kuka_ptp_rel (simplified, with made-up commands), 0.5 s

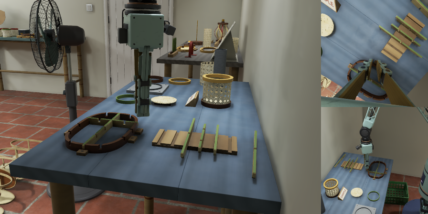R joints -4 38 124 1 19 -22, 652 48 71, -1 0 -100, 44 -90 -1, 18. Torso joints 146. Camera 856 -691 310, -19 93 -30, 98 21 2

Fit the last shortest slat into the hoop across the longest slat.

PTP_REL {A1 1.63, A2 4.03, A3 -12.28, A4 -0.05, A5 8.15, A6 -36.85}
